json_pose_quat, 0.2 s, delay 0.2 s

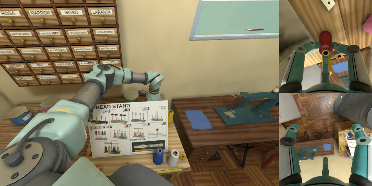R 336 -338 1405, 0 0 -100, 0 100 0, 142, tips 0 -82 147, 71 41 147, -71 41 147. L 581 277 948, 0 0 -100, 71 70 0, 33, tips 0 25 146, 20 -11 146, -22 -12 146. Base. Camera 96 47 1535, 63 43 -65, 57 -82 0
{"right": {"position": [0.336, -0.338, 1.405], "rotation": [0.002, 0.000, -1.000, 0.000], "gripper": 0.142, "thumb": [0.000, -0.082, 0.147], "index": [0.071, 0.041, 0.147], "middle": [-0.071, 0.041, 0.147]}, "left": {"position": [0.581, 0.277, 0.948], "rotation": [0.001, 0.385, 0.923, -0.001], "gripper": 0.033, "thumb": [0.000, 0.025, 0.146], "index": [0.020, -0.011, 0.146], "middle": [-0.022, -0.012, 0.146]}, "base": [0.000, 0.000, 0.000]}

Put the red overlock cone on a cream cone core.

{"left": {"position": [0.571, 0.286, 1.005], "gripper": 0.017, "thumb": [0.000, 0.015, 0.142], "index": [0.008, -0.005, 0.141], "middle": [-0.010, -0.005, 0.140]}}
